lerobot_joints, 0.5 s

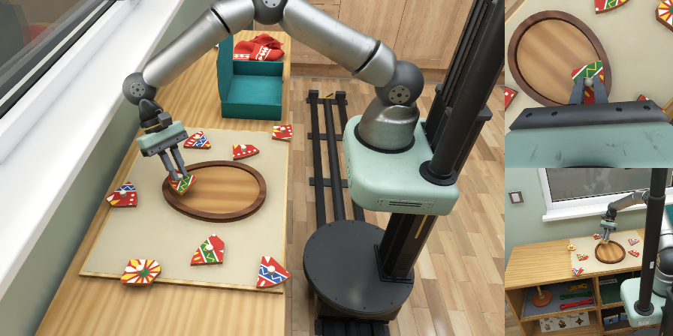R joints 9 58 37 74 -3 72 -118, 576 204 78, -39 36 -85, 68 73 -1, 15. Torso joints 452. Base. Camera 334 895 739, 6 -74 -67, -100 -9 0
{"j1.pos": 9.4, "j2.pos": 57.5, "j3.pos": 36.9, "j4.pos": 74.0, "j5.pos": -3.4, "j6.pos": 72.3, "j7.pos": -118.2, "grip.pos": 13, "t1.pos": 452.4, "forward.pos": 0.0, "left.pos": 0.0, "turn_left.pos": 0.0}

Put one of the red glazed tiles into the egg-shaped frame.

{"j1.pos": 8.4, "j2.pos": 59.1, "j3.pos": 36.8, "j4.pos": 73.2, "j5.pos": -4.6, "j6.pos": 72.6, "j7.pos": -119.8, "grip.pos": 0, "t1.pos": 452.5, "forward.pos": 0.0, "left.pos": -0.2, "turn_left.pos": 0.0}
